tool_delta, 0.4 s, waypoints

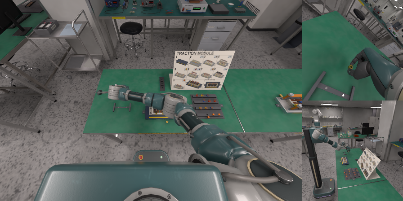R -212 648 414, 0 100 1, -1 -1 100, 4, tips 15 32 124, 16 58 125, 6 44 69, -10 41 61, -22 40 55. Base. Head 0 60. Camera 690, 0 87 50, 100 0 0

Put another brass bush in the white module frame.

R451475462500500500496t500503499i501497499m500500500r500500501l500500500 B500500500
